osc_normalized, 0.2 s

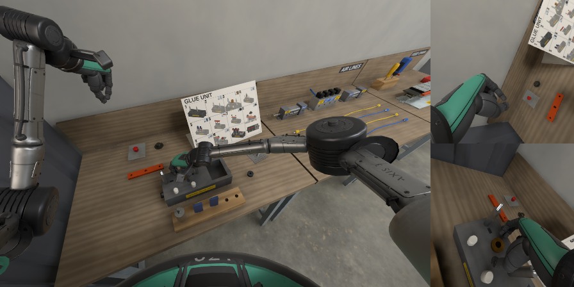R 436 128 80, -3 6 -100, 56 83 4, 52, tips 15 11 124, 24 79 125, 7 78 126, -10 41 61, -22 40 55. L 520 320 401, 3 26 -97, -99 14 0, 0, tips 15 -38 124, 16 -56 125, 7 -43 75, -10 -40 66, -22 -39 60. Base. Head -2 47. Camera 82 -2 658, 68 -2 -74, -3 -100 0

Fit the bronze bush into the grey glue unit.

[0.000, 0.000, 0.000, 0.000, 0.000, 0.000, -0.19, 0.000, 0.000, 0.000, 0.000, 0.000, 0.000, 0.000, 0.000, 0.000, -0.004, 0.018, 0.015, 0.007, -0.010, 0.025, 0.000, 0.000, 0.000, 0.000, 0.000, 0.000, 1.00, 0.000, 0.000, 0.000, 0.000, 0.000, 0.000, 0.000, 0.000, 0.000, 0.000, 0.000, 0.000, 0.000, 0.000, 0.000, 0.000, 0.000, 0.000, 0.000, 0.000]
